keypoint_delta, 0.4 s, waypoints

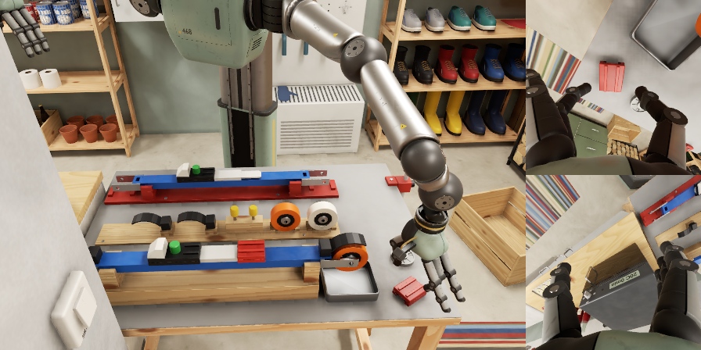R -638 318 1021, 0 100 0, 89 0 -46, 126, tips 0 -75 145, 23 74 147, 0 74 147, -23 74 147. L 322 695 577, -1 100 0, -54 -1 84, 66, tips 0 43 145, 23 -101 131, 0 -41 146, -23 -101 131. Base. Camera 768, -1 59 81, 100 2 0

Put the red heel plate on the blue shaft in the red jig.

R499501499501499500501499500 L500504499497501503502501495t500500500i500498499m500500500r500498499 B500500500
